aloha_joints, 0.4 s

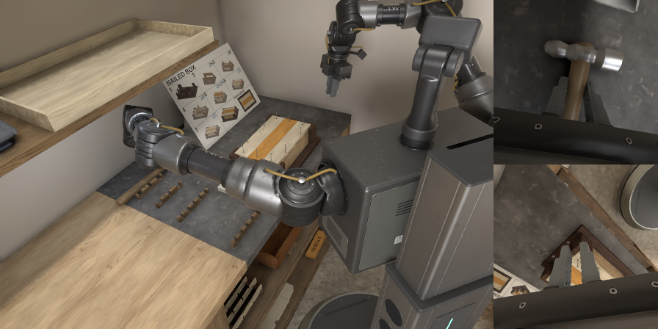R joints 127 10 -108 83 -77 34 67, 561 -87 1001, 8 7 -99, -99 -11 -9, 14. L joints 104 49 -124 51 -54 42 -127, 652 519 817, 28 -37 -88, -78 -63 1, 24. Torso joints 569. Base. Camera -435 490 1589, 76 -19 -62, -30 -95 -9
[1.816, 0.857, -2.165, 0.887, -0.945, 0.730, -2.215, 0.22, 2.209, 0.170, -1.892, 1.455, -1.351, 0.587, 1.164, 0.12, 0.569, 0.000, 0.000, 0.000]

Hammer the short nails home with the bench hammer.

[1.847, 0.856, -2.174, 0.893, -0.968, 0.735, -2.217, 0.00, 2.210, 0.173, -1.890, 1.460, -1.351, 0.585, 1.166, 0.12, 0.569, 0.000, 0.000, 0.000]
